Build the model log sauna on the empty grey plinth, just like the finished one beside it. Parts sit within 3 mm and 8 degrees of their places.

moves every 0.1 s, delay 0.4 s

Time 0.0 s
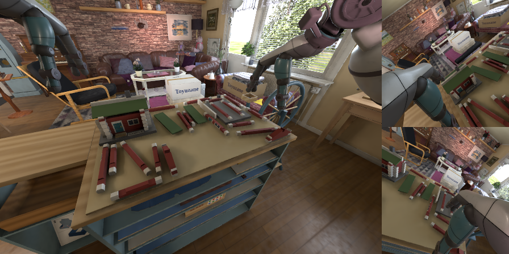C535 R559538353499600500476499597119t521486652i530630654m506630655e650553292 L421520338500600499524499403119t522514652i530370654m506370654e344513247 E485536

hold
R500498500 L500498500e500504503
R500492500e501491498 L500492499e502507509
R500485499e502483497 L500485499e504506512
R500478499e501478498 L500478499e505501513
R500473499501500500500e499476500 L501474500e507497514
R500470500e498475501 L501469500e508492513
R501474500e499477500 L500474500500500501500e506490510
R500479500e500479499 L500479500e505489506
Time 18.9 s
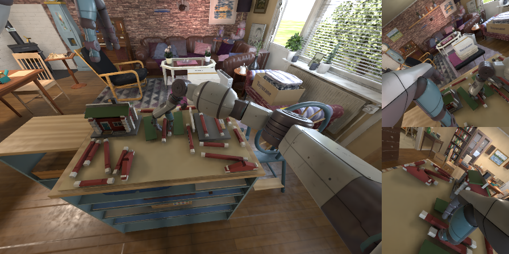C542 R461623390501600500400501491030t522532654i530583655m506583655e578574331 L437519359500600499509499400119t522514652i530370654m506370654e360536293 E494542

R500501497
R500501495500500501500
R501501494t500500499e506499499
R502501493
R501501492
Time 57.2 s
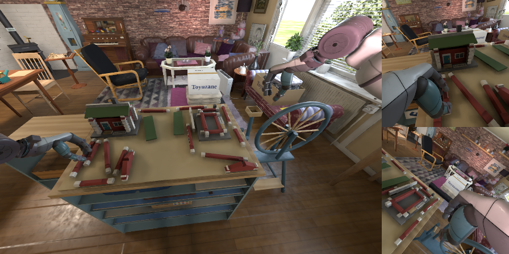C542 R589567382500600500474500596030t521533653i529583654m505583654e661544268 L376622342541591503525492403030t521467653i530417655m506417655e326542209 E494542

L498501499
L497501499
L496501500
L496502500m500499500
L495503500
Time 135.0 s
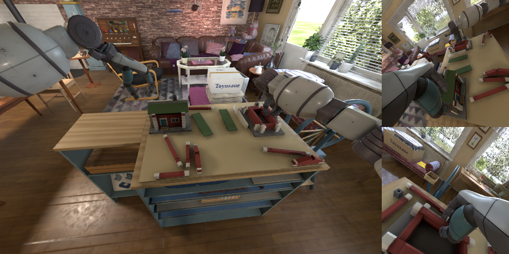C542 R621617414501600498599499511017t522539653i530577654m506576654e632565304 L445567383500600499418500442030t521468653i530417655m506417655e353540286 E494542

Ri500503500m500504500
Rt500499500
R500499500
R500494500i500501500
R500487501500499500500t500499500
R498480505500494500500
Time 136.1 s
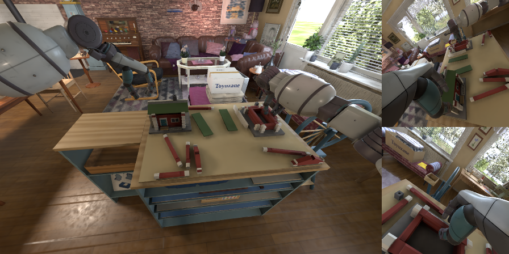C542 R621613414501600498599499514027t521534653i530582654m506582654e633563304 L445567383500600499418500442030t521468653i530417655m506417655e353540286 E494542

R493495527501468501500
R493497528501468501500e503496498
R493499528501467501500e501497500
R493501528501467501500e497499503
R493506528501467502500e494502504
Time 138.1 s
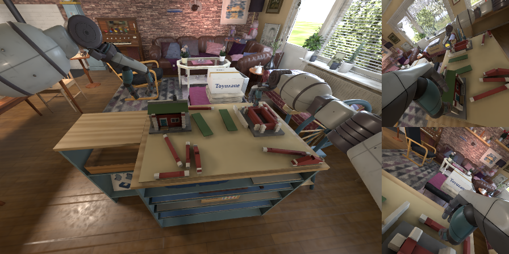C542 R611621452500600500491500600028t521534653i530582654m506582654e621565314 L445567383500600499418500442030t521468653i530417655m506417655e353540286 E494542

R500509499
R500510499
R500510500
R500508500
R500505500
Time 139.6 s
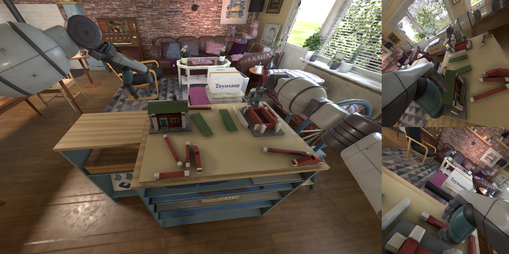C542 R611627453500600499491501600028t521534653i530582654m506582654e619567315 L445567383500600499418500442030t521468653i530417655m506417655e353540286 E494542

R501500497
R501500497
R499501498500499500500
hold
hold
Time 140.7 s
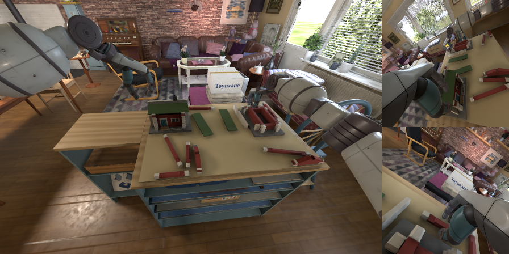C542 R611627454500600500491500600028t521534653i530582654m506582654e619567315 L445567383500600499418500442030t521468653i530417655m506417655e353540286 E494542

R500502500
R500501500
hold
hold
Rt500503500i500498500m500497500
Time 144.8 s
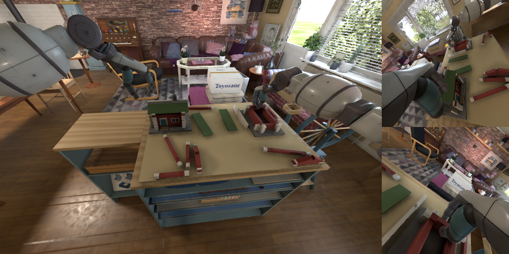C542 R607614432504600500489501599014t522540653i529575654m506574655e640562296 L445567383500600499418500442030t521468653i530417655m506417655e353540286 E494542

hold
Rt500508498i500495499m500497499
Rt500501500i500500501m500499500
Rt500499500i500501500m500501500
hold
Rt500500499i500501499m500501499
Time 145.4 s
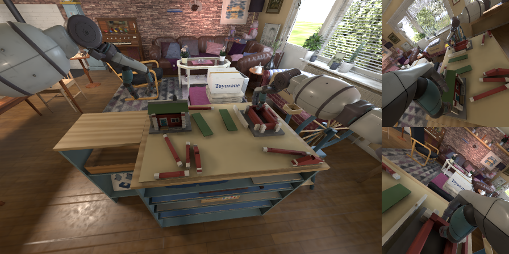C542 R607615432504600500489500599014t522540653i529575654m506574654e640563296 L445567383500600499418500442030t521468653i530417655m506417655e353540286 E494542

Rt500499500m500501500
Rt500495500i500505500m500506500
Rt500493500i500506500m500507500
Rt500496500
Rt500499500
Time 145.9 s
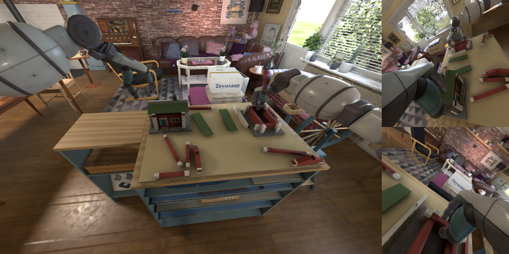C542 R607615432504600500489500599019t522537653i529577654m506576654e640563296 L445567383500600499418500442030t521468653i530417655m506417655e353540286 E494542

R500496500
R500490500e501493501
R495484497500498500500
R486481491500495500500
R473484483500491500500
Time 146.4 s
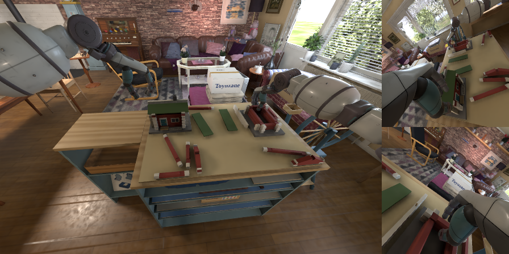C542 R607615432504600500489500599031t521532653i529583654m506583654e640563296 L445567383500600499418500442030t521468653i530417655m506417655e353540286 E494542

R463487477500487500500
R456492473500484501500
R453495471499483501500e505499494
R452497470499482501500e504498496
R451497470499482501500
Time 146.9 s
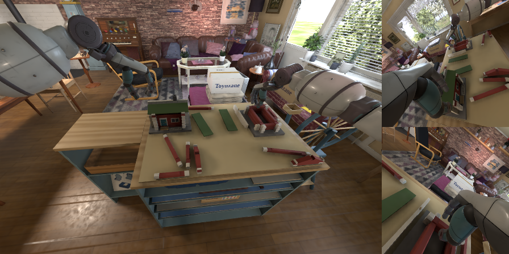C542 R602608429504600501482500598030t521532653i529583654m506583654e642560295 L445567383500600499418500442030t521468653i530417655m506417655e353540286 E494542

R452499470499482501500
R452499470499483501500
R452500470499483501500
R451502470499482501500e495503505
R451503470499482501500e493503507
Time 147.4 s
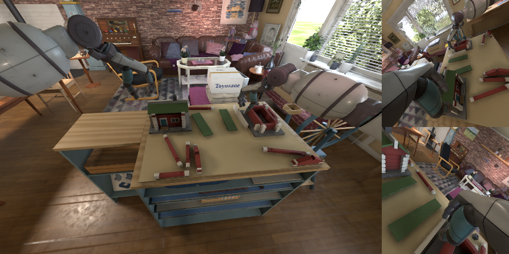C542 R578605415503600502454500589030t521532653i529583654m506583654e644560292 L445567383500600499418500442030t521468653i530417655m506417655e353540286 E494542

R451503470498482501500e491504509
R452503470498483501500
R452504471499483501500
R452505471499482501500
R452506471499482501500
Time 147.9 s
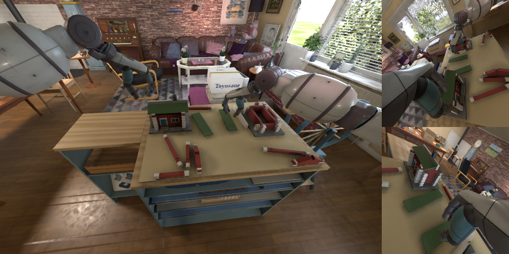C542 R551605398502600502427500569030t521532653i529583654m506583654e642562295 L445567383500600499418500442030t521468653i530417655m506417655e353540286 E494542

R452506470499483501500e482507516
R452507470499483500500e481506517
R453507471499483500500
R453509471499483500500
R454512471499483501500
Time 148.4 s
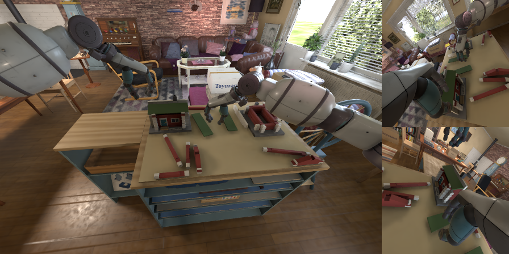C542 R529607385501600502411500546030t521532653i529583654m506583654e636567300 L445567383500600499418500442030t521468653i530417655m506417655e353540286 E494542

R454514472499483501500
R459516475499485500500e474511515
R466517479499488500500
R477517486500492500500
R487516491499496500500
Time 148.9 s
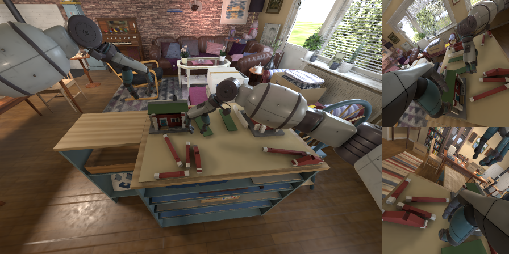C542 R502613368501600501401500514030t521532653i529583654m506583654e621573310 L445567383500600499418500442030t521468653i530417655m506417655e353540286 E494542

R495510497500498501500
R499505499
hold
hold
hold
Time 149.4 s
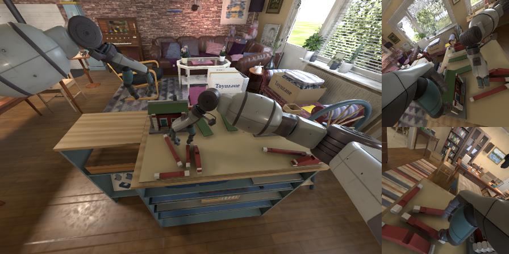C542 R489620361501600500400501499030t521532653i529583654m506583654e614577314 L445567383500600499418500442030t521468653i530417655m506417655e353540286 E494542

R500502500
R500504501
R500507501
R500507501
R501507500
R501506500
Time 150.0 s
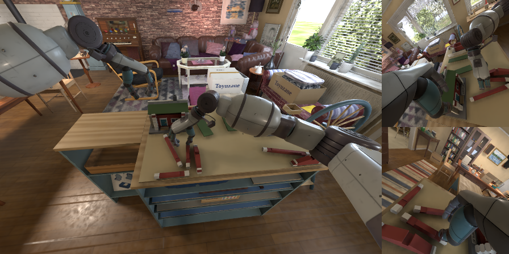C542 R488622361500600500400500498030t521532653i529583654m506583654e614578314 L445567383500600499418500442030t521468653i530417655m506417655e353540286 E494542

R500505500
hold
R500502502
R500502503
R500502505
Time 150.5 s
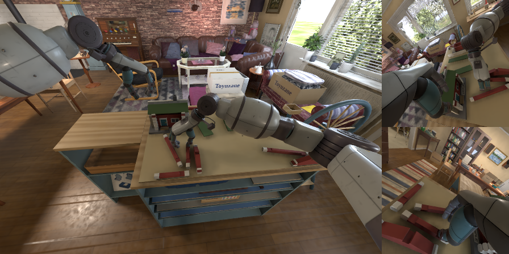C542 R489625361500600500400500498030t521532653i529583654m506583654e614580313 L445567383500600499418500442030t521468653i530417655m506417655e353540286 E494542

R499502506t499501501
R499502508t498501501
R500502509500500500500
R500502511t495500500
R499502513
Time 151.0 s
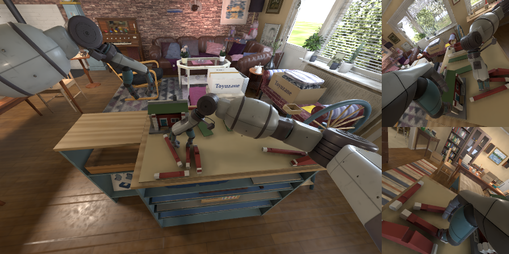C542 R488625362501600500400501498030t523532653i529583654m506583654e613580314 L445567383500600499418500442030t521468653i530417655m506417655e353540286 E494542

R499502514t495499500
R500502515t495499500e495497505
R500502516t494499499
R500502518
R499502519t495498500
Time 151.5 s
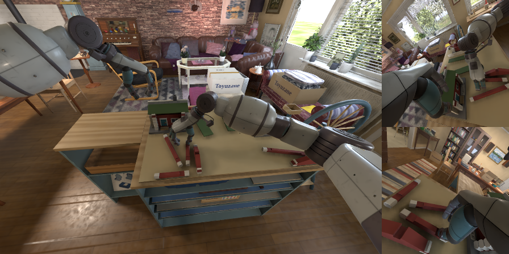C542 R488625367501600500400501498029t524534654i529583654m506583654e610580316 L445567383500600499418500442030t521468653i530417655m506417655e353540286 E494542

R499502520
R499502520
R499502520t497498500
R500502514
hold
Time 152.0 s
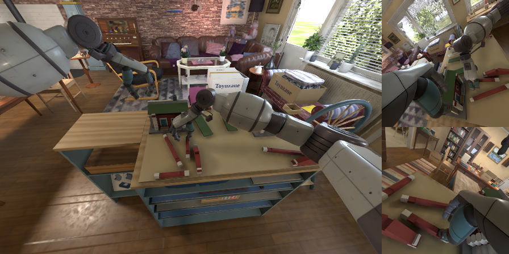C542 R488625374501600500400501498029t521533653i529583654m506583654e608578318 L445567383500600499418500442030t521468653i530417655m506417655e353540286 E494542

R500502500t498499500
R500501498
R500497498
R501491498t500499500
R505484491t502500500
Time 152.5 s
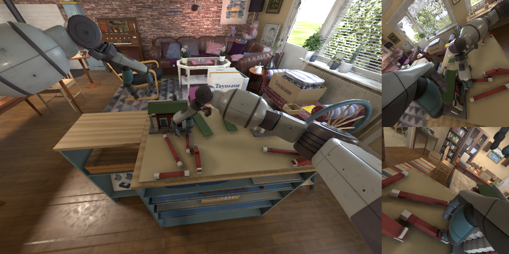C542 R488625381501600500400501498030t520532653i529583654m506583654e604578320 L445567383500600499418500442030t521468653i530417655m506417655e353540286 E494542

R510482482t502501500e517490494
R515488474t502501500e524493489
R517497472e525497486
R513507477
R507508488
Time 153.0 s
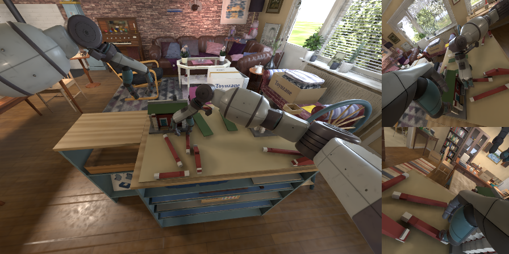C542 R489622379501600500400501498031t519531653i529583654m506583654e606577319 L445567383500600499418500442030t521468653i530417655m506417655e353540285 E494542

R502507496
hold
hold
hold
R500503501
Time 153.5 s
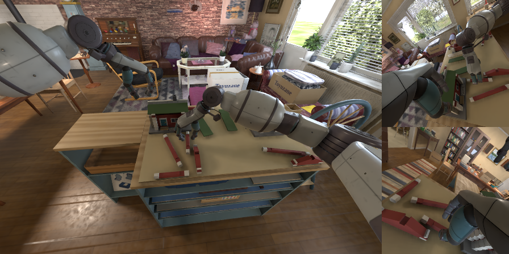C542 R495621368500600501400501498031t521532653i529583654m506583654e615576314 L445567383500600500418500442030t521468653i530417655m506417655e353540286 E494542

R500507503
R500511503500499500500
R501513503
R500512501
R500510500
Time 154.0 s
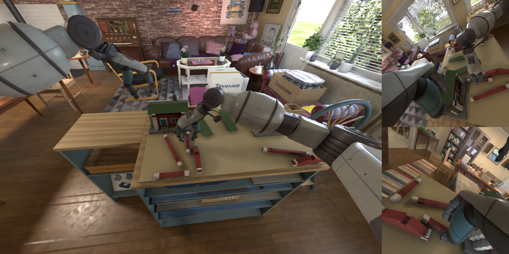C542 R495622368501600500400501498031t521532653i529583654m506583654e616577313 L445567383500600499418500442030t521468653i530417655m506417655e353540286 E494542

R500507500
R500505500
R500502500
hold
hold
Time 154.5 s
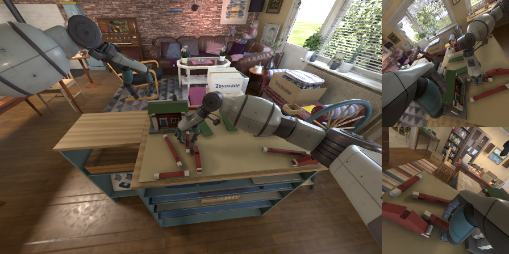C542 R495628369501600500400501497031t521532653i529583654m506583654e615580313 L445567383500600499418500442030t521468653i530417655m506417655e353540286 E494542

hold
Rt500504500i500498500m500497500
R499500500t500505500i500496500m500495500
Rt500505500m500495500
R499500500t500504500i500496500m500495500
Rt500504500i500496500m500495500
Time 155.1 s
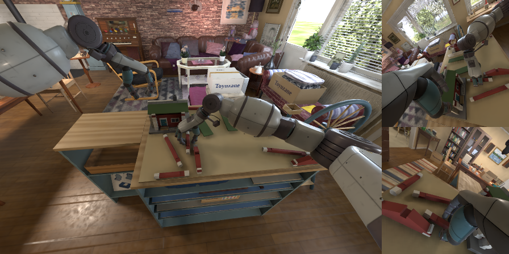C542 R495629369501600500400501497029t521533653i529583654m506583654e615580312 L445567383500600499418500442030t521468653i530417655m506417655e353540286 E494542

Rt500504500m500495500
R500499500t500499500i500496500m500501500
R500498500t500504499i500499500m500499499
R500494500t501511497i500496498m500496498
R500488500t502518495i500492497m500494498
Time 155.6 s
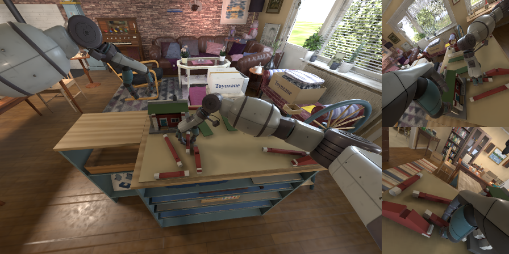C542 R495629369501600500400501497018t521538653i529577654m506576655e615580313 L445567383500600499418500442030t521468653i530417655m506417655e353540286 E494542

R503479501500501500500t502518495i500490497m501493498
R508471502500503500500e509484501
R520466504500508500500t501516495i500489497
R533465507499512500500m500493497
R543470509499516500500
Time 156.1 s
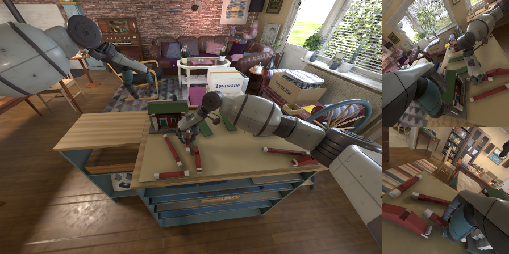C542 R495624369501600500400501497015t522541653i529576654m506576655e615578313 L445567383500600499418500442030t521468653i530417655m506417655e353540286 E494542

R548475510500518500500
R551483510500519500500e537483473
R552486512500520500500e536483471
R553489512500520500500e533485470
R553491512500520500500e530487470
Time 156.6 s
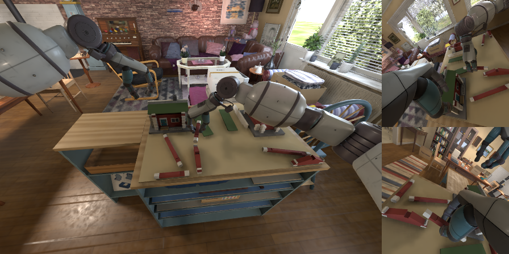C542 R509609372501600500401501516014t522541653i530576654m506575655e625570309 L445567383500600499418500442030t521468653i530417655m506417655e353540286 E494542

R553494511500520500500e528487470
R554495512500520500500e526487470
R554496512500520500500
R554498512500520499500
R554500512500521499500
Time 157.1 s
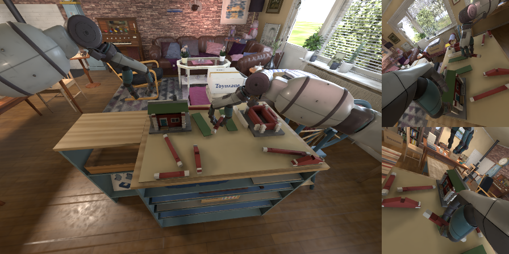C542 R536602377500600500413500550014t522541653i530576654m506575655e642563294 L445567383500600499418500442030t521468653i530417655m506417655e353540286 E494542

R554500512500521499500
R554502512501520500500
R553503512501520500500e514488477
R554505511500520499500
R553505511500520499500
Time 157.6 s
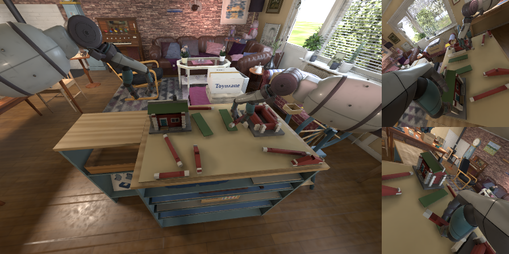C542 R565601383500600499437501578014t522541653i530576654m506575655e654557279 L445567383500600499418500442030t521468653i530417655m506417655e353540286 E494542

R552508511500520499500
R550510511501519499500
R544512510501517499500
R534512508500513499500
R522512505500508500500
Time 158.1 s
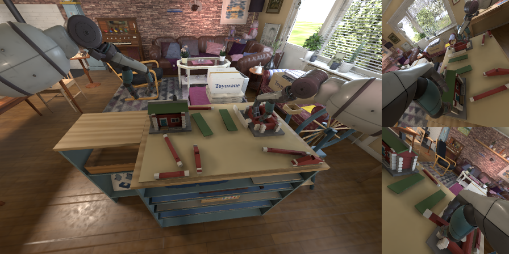C542 R592603389500600499468500595014t522541653i530576654m506575655e660552268 L445567383500600499418500442030t521468653i530417655m506417655e353540286 E494542

R511511503500505500500
R505507501
hold
hold
hold
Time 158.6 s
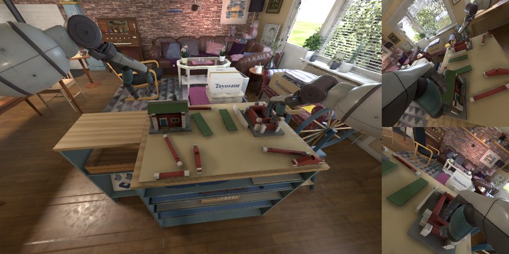C542 R611610392499600499492501600014t522541653i530576654m506575655e662552263 L445567383500600499418500442030t521468653i530417655m506417655e353540286 E494542

R499501500500498499500
R500502500500497499500
R500504499500497499500
R500504499500498499500
R499505499
R500505500
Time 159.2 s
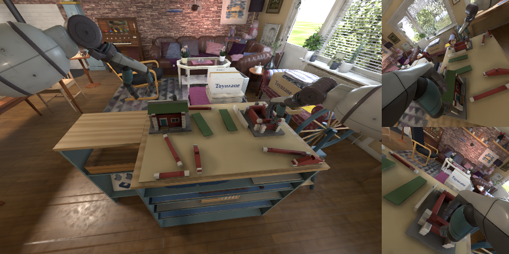C542 R611610393500600500492500600014t522541653i530576654m506575655e662552263 L445567383500600499418500442030t521468653i530417655m506417655e353540286 E494542

R500506500
R500505500
R500504500
R500503500
hold
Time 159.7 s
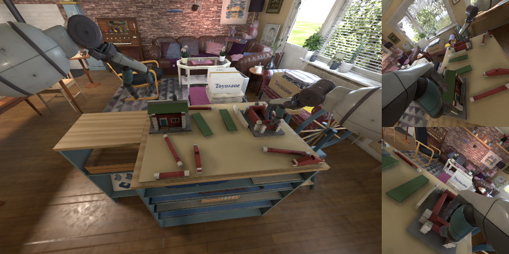C542 R611613392502600500488501599014t522541653i530576654m506575655e662553263 L445567383500600499418500442030t521468653i530417655m506417655e353540286 E494542

hold
hold
Rt500508498i500495499m500497499
Rt500501500i500501500m500500501
Rt500499500m500501500
